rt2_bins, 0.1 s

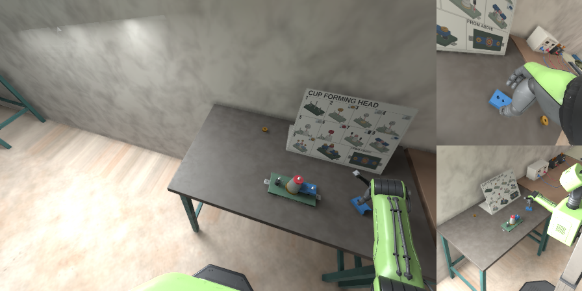R 544 -463 56, 0 0 -100, 61 -79 0, 54, tips 15 13 124, 24 81 125, 7 81 125, -10 40 66. Base. Camera 124 19 752, 60 15 -78, 25 -97 0

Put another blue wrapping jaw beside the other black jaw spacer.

0 128 128 128 128 128 128 107 128 128 128 128 128 128 128 128 128 128 128 128 128 128 128
